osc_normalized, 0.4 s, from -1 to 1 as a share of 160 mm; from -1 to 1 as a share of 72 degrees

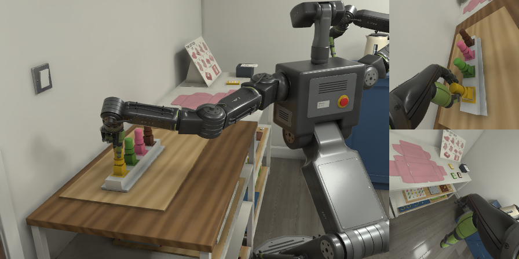R 382 -306 314, 0 0 -100, 100 0 0, 96, tips 15 -12 123, 21 106 124, 4 106 125, -13 107 122, -28 104 102. L 70 754 136, 7 4 -100, -99 11 -7, 24, tips 15 -28 124, 23 -67 125, 6 -67 125, -10 -43 56, -22 -41 51. Base. Camera -1220 925 707, 88 -31 -36, -34 -94 -3

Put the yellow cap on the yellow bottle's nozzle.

[0.000, 0.002, 0.000, 0.000, 0.000, 0.000, -1.00, 0.000, 0.000, 0.000, 0.000, 0.000, 0.000, 0.000, 0.000, 0.000, 0.000, 0.000, 0.000, 0.000, 0.000, 0.000, 0.035, -0.022, 0.155, -0.001, 0.000, 0.007, 0.21, -0.002, 0.077, 0.002, 0.000, -0.066, 0.001, 0.000, -0.060, 0.001, 0.001, -0.003, 0.016, -0.004, -0.005, 0.014, 0.000, 0.000, 0.000]
